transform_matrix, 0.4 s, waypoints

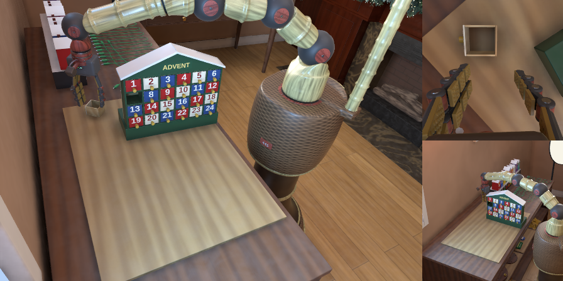R 686 -491 107, -3 -1 -100, -61 79 1, 64. Camera 1096 444 778, -58 -48 -65, -70 70 11
matrix: -0.791 -0.611 -0.030 0.686 -0.611 0.792 -0.012 -0.491 0.031 0.009 -0.999 0.107; gripper: 0.064

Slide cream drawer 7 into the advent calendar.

matrix: -0.817 -0.576 -0.006 0.669 -0.576 0.817 0.002 -0.534 0.004 0.005 -1.000 0.104
